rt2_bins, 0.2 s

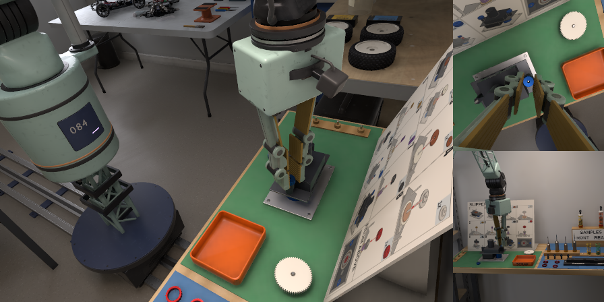R 854 -28 98, 0 0 -100, -52 -85 0, 19. Camera 998 -371 475, -48 60 -65, 84 51 -15

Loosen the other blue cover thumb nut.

0 128 128 128 128 128 151 205
